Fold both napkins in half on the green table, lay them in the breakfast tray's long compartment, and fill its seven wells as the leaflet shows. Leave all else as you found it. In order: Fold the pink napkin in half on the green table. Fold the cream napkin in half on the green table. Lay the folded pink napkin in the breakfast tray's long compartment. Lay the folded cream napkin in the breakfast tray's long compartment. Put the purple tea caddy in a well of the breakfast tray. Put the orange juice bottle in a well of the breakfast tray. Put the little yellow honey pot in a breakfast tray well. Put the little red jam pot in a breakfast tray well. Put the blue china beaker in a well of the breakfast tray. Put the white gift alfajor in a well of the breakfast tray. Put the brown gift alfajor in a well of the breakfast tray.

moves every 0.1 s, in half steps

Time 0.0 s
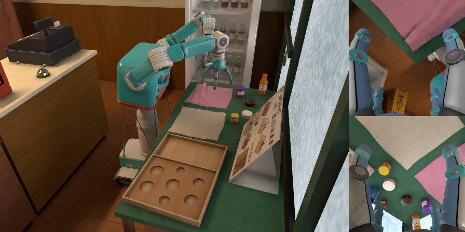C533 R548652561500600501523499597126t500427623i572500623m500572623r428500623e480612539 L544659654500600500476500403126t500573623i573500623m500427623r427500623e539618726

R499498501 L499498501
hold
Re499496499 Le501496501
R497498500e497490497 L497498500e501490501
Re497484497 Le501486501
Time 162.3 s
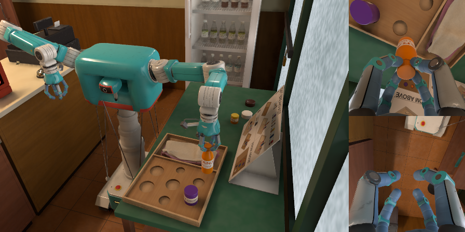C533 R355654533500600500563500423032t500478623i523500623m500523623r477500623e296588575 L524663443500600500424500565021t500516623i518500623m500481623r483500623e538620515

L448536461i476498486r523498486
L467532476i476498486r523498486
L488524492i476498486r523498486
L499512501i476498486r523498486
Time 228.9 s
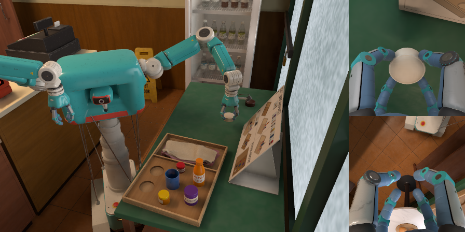C533 R381654482500600500596500472032t500478623i523500623m500523623r477500623e309588483 L561692538501600500558500419053t500533623i533500623m500467623r466500623e536610601

L413492436500504500500
L413492436499504501500
L415490436499504501500
L417490435500504500500
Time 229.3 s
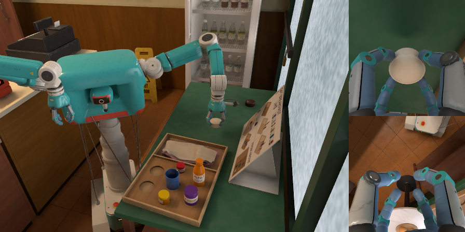C533 R381654482500600500596500472032t500478623i523500623m500523623r477500623e309588483 L542690523500600500556500417053t500533623i533500623m500467623r466500623e540616595

L417490432500504500500e523544442
L419490431499504501500
L420490429499504501500
L421492428500504500500
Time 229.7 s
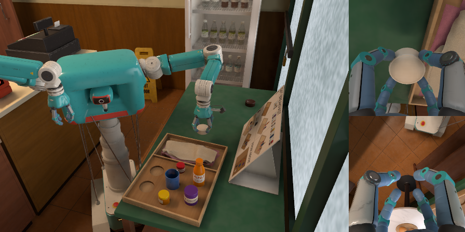C533 R381654482500600500596500472032t500478623i523500623m500523623r477500623e309588483 L527689510500600500553500415053t500533623i533500623m500467623r466500623e544626580

L423490424500504500500
L425490423500504500500
L426490424500504500500
L427490423500506500500
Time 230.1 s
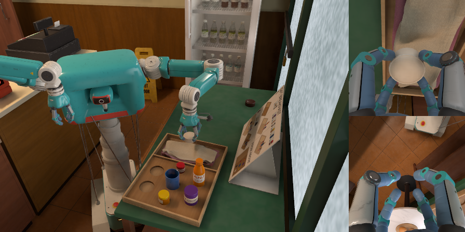C533 R381654482500600500596500472032t500478623i523500623m500523623r477500623e309588483 L509687491500600500550500413053t500533623i533500623m500467623r466500623e543636558

L430490420
L432490419499504501500
L432490419497504500500
L433490417497504500500
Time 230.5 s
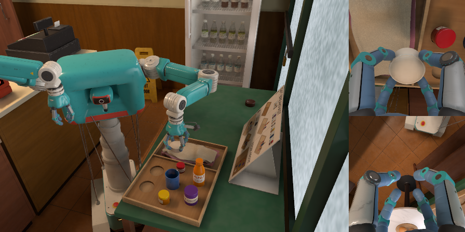C533 R381654482500600500596500472032t500478623i523500623m500523623r477500623e309588483 L496685475500600500547500412053t500533623i533500623m500467623r466500623e533640537

L433490417500504500500
L433490417500504500500
L432488416500506500500
L433488417
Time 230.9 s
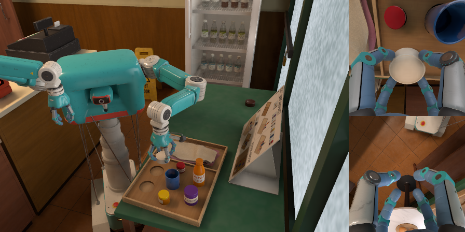C533 R381654482500600500596500472032t500478623i523500623m500523623r477500623e309588483 L481684456500600500544500410053t500533623i533500623m500467623r466500623e518640519

L435492419497504500500
L437504422497504500500
L443516428499504501500
L457538447500504500500
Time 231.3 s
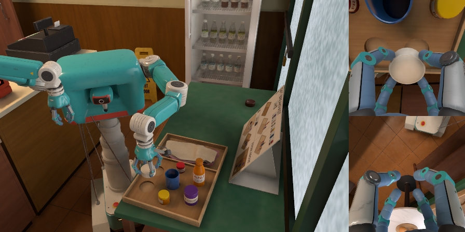C533 R381654481500600500596500472032t500478623i523500623m500523623r477500623e309588483 L466686438500600500541500409053t500533623i533500623m500467623r466500623e497639506

L477554469499504499500
L492548488
L499530499
L500512500
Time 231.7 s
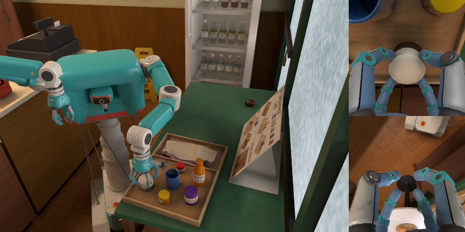C533 R381654482500600500596500472032t500478623i523500623m500523623r477500623e309588483 L465695435501600500540500408053t500533623i533500623m500467623r466500623e490643503

hold
hold
L500496503
Li493501498r508501498
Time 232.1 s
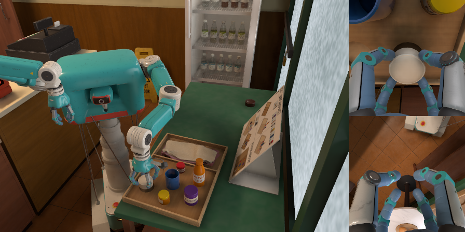C533 R381654482500600500596500472032t500478623i523500623m500523623r477500623e309588483 L465696435501600500540499408053t500533623i533500623m500467623r466500623e490643503

Li493501498r508501498
L503498500i493501498r508501498
L504502499i493501499r508501498
L503504500i493501499r508501498
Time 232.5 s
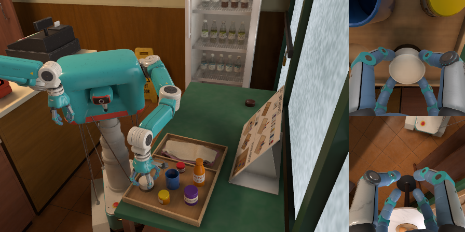C533 R381654482500600500596500472032t500478623i523500623m500523623r477500623e309588483 L465696434500600500540499408053t500533623i533500623m500467623r466500623e490644503

L503506500i493501498r508501498
L501506501i493501498r508501498
L499506501i493501498r508501498
L499506501i493501498r508501498
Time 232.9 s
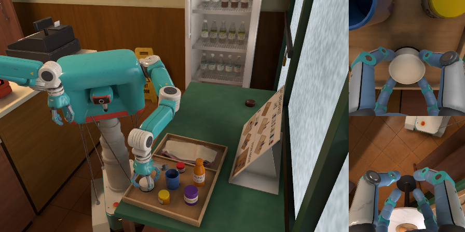C533 R381654482500600500596500472032t500478623i523500623m500523623r477500623e309588483 L465698434501600500540499408053t500533623i533500623m500467623r467500623e489645503

L500508500i493501498r508501498
L501508501i493501498r508501498
L500506503i493501498r508501498
L499506501i493501498r508502498
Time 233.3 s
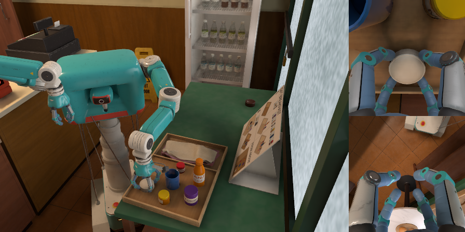C533 R381654482500600500596500472032t500478623i523500623m500523623r477500623e309588483 L466701434500600500540499408053t500533623i533500623m500467623r467500623e489646503

L499506501i493502498r508502498
L499506501i493502498r508502498
L500506503i493502498m499507498r508502498
L500496503i493502499r507502499
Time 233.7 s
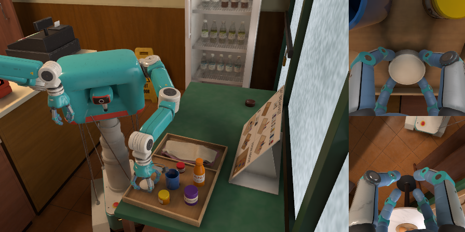C533 R381654482500600500596500472032t500478623i523500623m500523623r477500623e309588483 L466701434500600499540499408052t500533623i533500622m500467623r467500623e489646503

Li493502499r507502499
Li493502499r508502499
Li493502498r508502498
Li493502498r508502498
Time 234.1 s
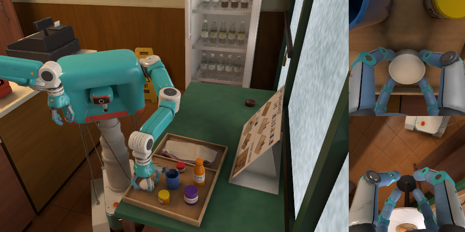C533 R381654482500600500596500472032t500478623i523500623m500523623r477500623e309588483 L466701434500600500540499408053t500533623i533500623m500467623r467500623e489646503

Li493502498r508502498
Lt500497499i496501499m500504499r505501499
Lt500499500i499500500m500501500r501500500
Lt500501500i501500500m500499500r499500500
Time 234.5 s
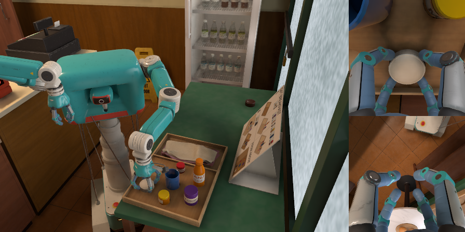C533 R381654482500600500596500472032t500478623i523500623m500523623r477500623e309588483 L466701434500600500540499408054t500534623i533500623m500466623r466500623e489646503

Lt500503500i502500500m500498500r497500500
Lt500503500i503500500m500497500r497500500
hold
Li502500500
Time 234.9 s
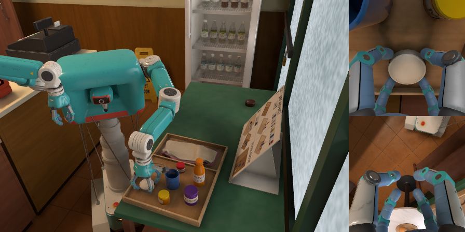C533 R381654482500600500596500472032t500478623i523500623m500523623r477500623e309588483 L466701434500600500540499408060t500537623i536500623m500464623r463500623e489646503

Lt500501500r499500500
Lt500504500i505500500m500496500r496500500
L499492501t500504500r496500500
L499486501m500496500
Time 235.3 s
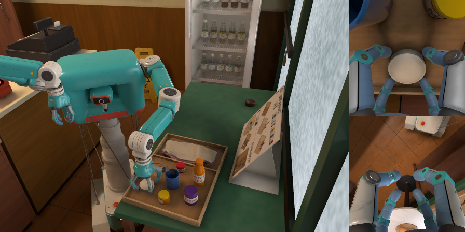C533 R381654482500600500596500472032t500478623i523500623m500523623r477500623e309588483 L465701434500600500540499408066t500540623i540500623m500460623r460500623e489646503

L500476500
L501462501
L501440501
L505422509t500505500i504500500m500496500r495500500
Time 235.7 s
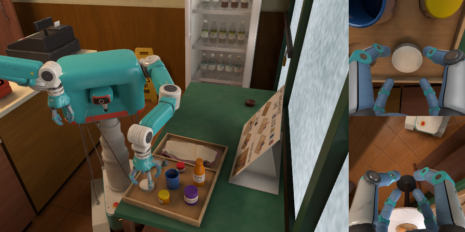C533 R381654482500600500596500472032t500478623i523500623m500523623r477500623e309588483 L466693434501600500540499408068t500541623i541500623m500459623r459500623e490642503

L519410524501500501500
L536422543
L558454564m500498500
L571486579
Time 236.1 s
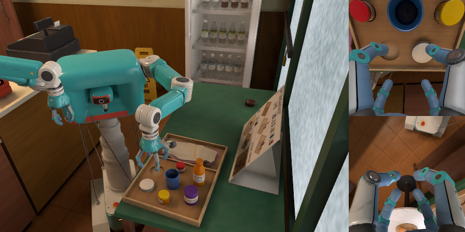C533 R381654482500600500596500472032t500478623i523500623m500523623r477500623e309588483 L475678445500600500540500408076t500545623i544500623m500455623r455500623e503635508

L575500586
L572504586
L572506583
L572506583
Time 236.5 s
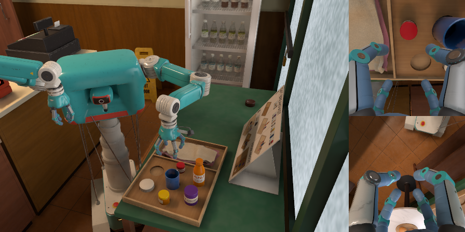C533 R381654482500600500596500472032t500478623i523500623m500523623r477500623e309588483 L489680461500600500540500408077t500545623i545500623m500455623r455500623e524637524

L574506584
L574506584
L572504583
L574504584
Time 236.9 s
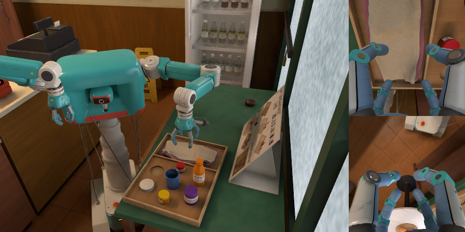C533 R381654482500600500596500472032t500478623i523500623m500523623r477500623e309588483 L507682481500600500540500408077t500545623i545500623m500455623r455500623e537637544

L574506584
L572506583
L572504583
L574506584
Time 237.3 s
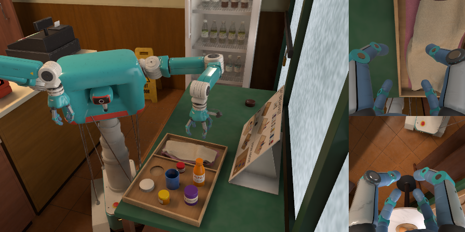C533 R381654482500600500596500472032t500478623i523500623m500523623r477500623e309588483 L523684499500600500540500408077t500545623i545500623m500455623r455500623e544632566

L574506584
L574506584
L572504583
L572504583
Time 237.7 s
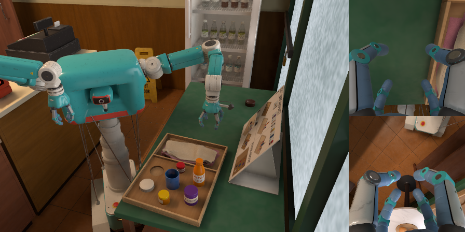C533 R381654482500600500596500472032t500478623i523500623m500523623r477500623e309588483 L537685515500600500540500408077t500545623i545500623m500455623r455500623e543622587

L574506584
L574506584
L572506583
L572506583
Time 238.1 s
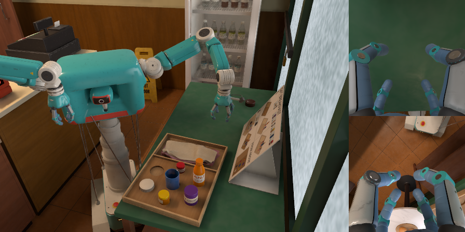C533 R381654482500600500596500472032t500478623i523500623m500523623r477500623e309588483 L555687535500600500540500409077t500545623i545500623m500455623r455500623e536611600

L572506583
L574504584
L574506584500502500500
L572506583
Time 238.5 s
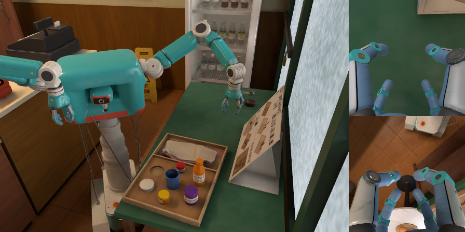C533 R381654482500600500596500472032t500478623i523500623m500523623r477500623e309588483 L571689553500600500540500408077t500545623i545500623m500455623r455500623e532605605

L572506583
L572506583e502510509
L574506584
L574506582
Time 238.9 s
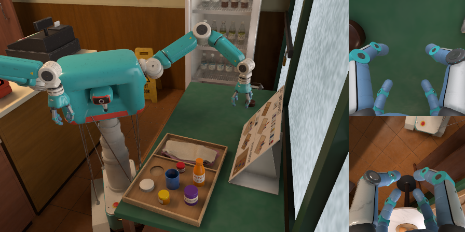C533 R381654482500600500596500472032t500478623i523500623m500523623r477500623e309588483 L587691571500600500540500408077t500545623i545500623m500455623r455500623e531606607

L572506583
L568506578
L560504570
L550504555
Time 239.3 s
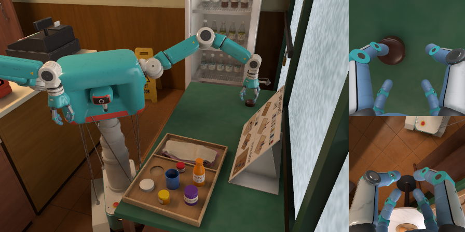C533 R381654482500600500596500472032t500478623i523500623m500523623r477500623e309588483 L601693587500600500540500408077t500545623i545500623m500455623r455500623e535611604

L535502539
L520500522
L508498512
L501498504
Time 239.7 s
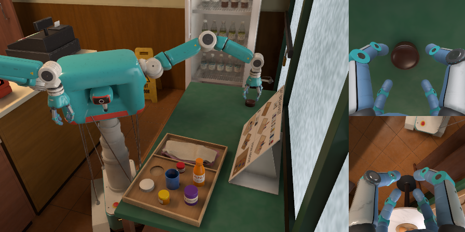C533 R381654482500600500596500472032t500478623i523500623m500523623r477500623e309588483 L605693591500600500540500408077t500545623i545500623m500455623r455500623e537615602

hold
hold
L500508503
L500520506
L500532506
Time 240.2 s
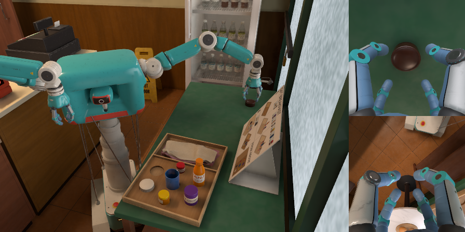C533 R381654482500600500596500472032t500478623i523500623m500523623r477500623e309588483 L605695592500600500540500408077t500545623i545500623m500455623r455500623e538615602

L500540503
L500536503
L500526503
L499512501
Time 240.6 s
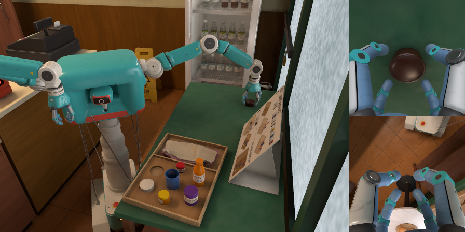C533 R381654482500600500596500472032t500478623i523500623m500523623r477500623e309588483 L605703592500600500540500408077t500545623i545500623m500455623r455500623e539619600

hold
hold
Lt500496500i496500500m500504500r504500500
Lt500495500i495500500m500505500r505500500
Lt500495500m500505500r505500500
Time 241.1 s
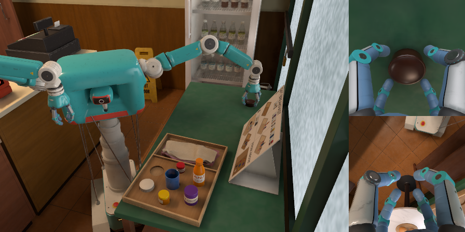C533 R381654482500600500596500472032t500478623i523500623m500523623r477500623e309588483 L605704592500600500540500408070t500542623i541500623m500458623r458500623e539619600

Lt500495500i495500500m500505500r505500500
Lt500495500i495500500m500505500r505500500
Lt500495500m500505500r505500500
Lt500495500i496500500m500505500r505500500
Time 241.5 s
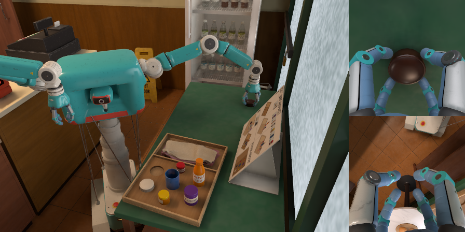C533 R381654482500600500596500472032t500478623i523500623m500523623r477500623e309588483 L605704592500600500540500408059t500536623i537500623m500464623r463500623e539619600

Lt500495500i496500500m500505500r505500500
Lt500495500i496500500m500505500r505500500
Lt500498500i496500500m500502500r505500500
Lt500501500i496500500m500499500r499500500
Lt500497499m500505499r504500499
Lt500493498i492500498m500510497r510500497
hold
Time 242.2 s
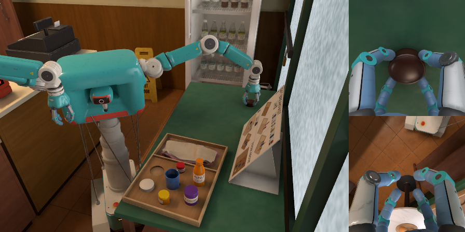C533 R381654482500600500596500472032t500478623i523500623m500523623r477500623e309588483 L605704592500600500540500408052t500532623i532500623m500467623r467500623e539619600

Li492500498m500509498
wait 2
L499486501
L499472501
L495448494499500501500
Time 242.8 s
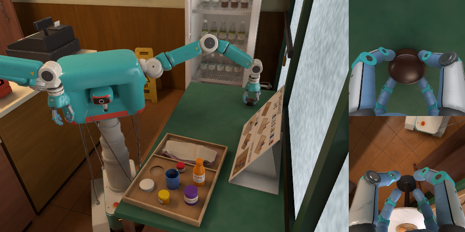C533 R381654482500600500596500472032t500478623i523500623m500523623r477500623e309588483 L605701592500600500540500408051t500532623i532500623m500467623r467500623e539617601

L484434482
L461442460
L438462437
L426480424
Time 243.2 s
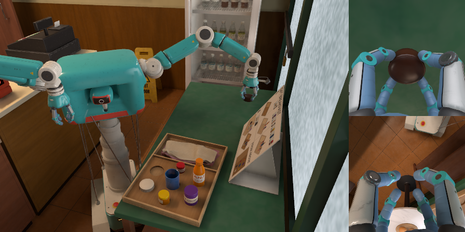C533 R381654482500600500596500472032t500478623i523500623m500523623r477500623e309588483 L597690584500600500540500408051t500532623i532500623m500467623r467500623e533608606

L422492422e479474519
L422496422
L422496420
L420496421
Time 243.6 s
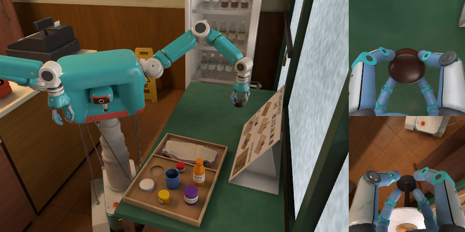C533 R381654482500600500596500472032t500478623i523500623m500523623r477500623e309588483 L580689566500600500540500408051t500532623i532500623m500467623r467500623e530603608

L423496421
L423496421
L422496422
L422496422500498500500
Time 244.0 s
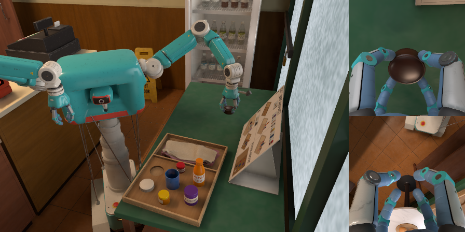C533 R381654482500600500596500472032t500478623i523500623m500523623r477500623e309588483 L563689549499600500539500408051t500532623i532500623m500467623r467500623e531603606

L423496421
L422496420
L423496421500500500500
L423496421
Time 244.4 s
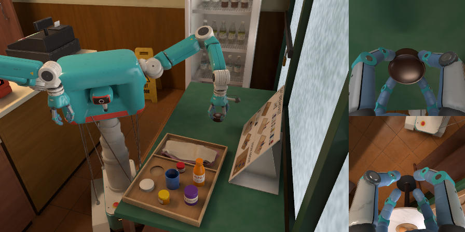C533 R381654482500600500596500472032t500478623i523500623m500523623r477500623e309588483 L546688532500600500540500408051t500532623i532500623m500467623r467500623e536610600

L423496421
L422496420
L422496420e527566419
L423496421
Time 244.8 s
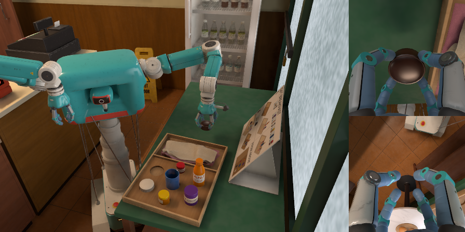C533 R381654482500600500596500472032t500478623i523500623m500523623r477500623e309588483 L530688514499600500540501408051t500532623i532500623m500467623r467500623e544625585

L423494421
L423496421
L422496420m501508498r508500498
L420496421m501508498
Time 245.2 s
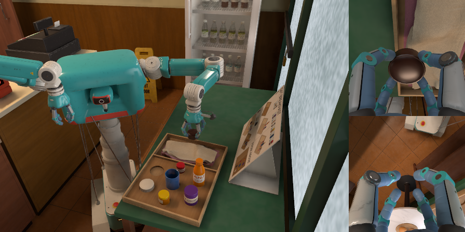C533 R381654482500600500596500472032t500478623i523500623m500523623r477500623e309588483 L515687499499600501540501408051t500532623i532500623m500467623r467500623e544637562

L422494422m501508498
L422494422497500500500m501508498
L422496422m501508498
L422496422m501508498
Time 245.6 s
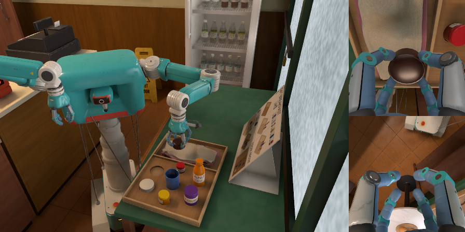C533 R381654482500600500596500472032t500478623i523500623m500523623r477500623e309588483 L496687479500600500540500408051t500532623i532500623m500467623r467500623e535642540

L423496421i492500497m501508498
L422496422m502508498
L424498425m502508499
L438516440m501508498
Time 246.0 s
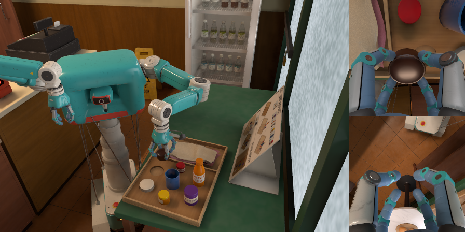C533 R381654482500600500596500472032t500478623i523500623m500523623r477500623e309588483 L481686464500600500540500408051t500532623i532500622m500467623r467500623e521644521

L455536457m502508498
L477538478m502508498
L490528492m502508498
L499512501m502508498
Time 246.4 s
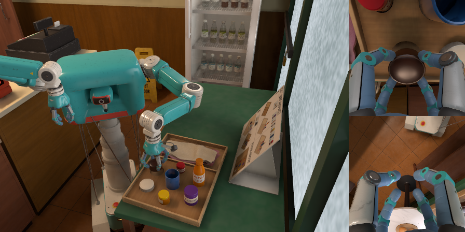C533 R381654482500600500596500472032t500478623i523500623m500523623r477500623e309588483 L473694456500600500540500408051t500532623i532500622m500467623r467500623e514647516

Lm502508498
Lm502508498
Lm502508498
Lm502508498
L501500501m502508498
